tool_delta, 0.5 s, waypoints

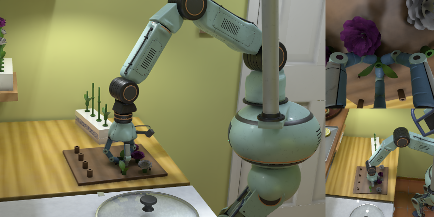R -100 648 1484, 0 100 0, -58 0 -82, 9, tips 0 -14 132, 10 5 132, -10 6 132. Base. Camera 661, 2 29 96, 100 -6 0

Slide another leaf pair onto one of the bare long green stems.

R490495465500500500491t500510493i487492489m513492489 B500500500
